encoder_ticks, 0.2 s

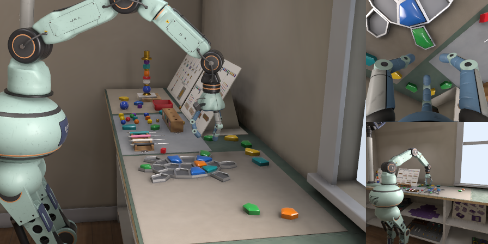R joints 15 53 72 2 50 -125, 590 -159 871, -1 0 -100, -32 95 0, 58, tips 0 -36 146, 32 19 146, -32 18 146. Torso joints 308. Base. Camera 278 -1790 1362, 13 96 -26, 99 -13 2
2216,2654,2871,2069,2611,628,58,0,-36,146,32,19,146,-32,18,146,308,0,0,2048

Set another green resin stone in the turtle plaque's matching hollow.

2151,2651,2876,2061,2608,749,58,0,-36,146,32,19,146,-32,18,146,308,0,0,2048
